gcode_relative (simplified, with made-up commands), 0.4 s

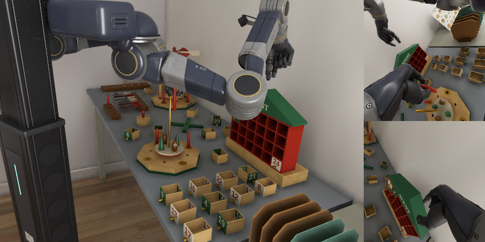R 483 -451 372, 0 0 -100, 100 0 0, 22, tips 15 21 124, 15 73 126, 7 43 74, -10 40 66, -21 39 59. L 285 -195 304, 1 -2 -100, -43 90 -3, 1, tips 16 -35 124, 16 -58 125, 6 -45 63, -10 -43 55, -22 -42 50. Base. Camera -473 -745 568, 77 52 -37, 57 -82 4

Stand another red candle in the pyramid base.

T1 G91 G1 X0.1 Y0.4 Z0.1 A0.0 B0.0 C0.0 S22.5
T2 G91 G1 X9.0 Y-15.5 Z-93.3 A0.1 B0.1 C1.9 S0.0
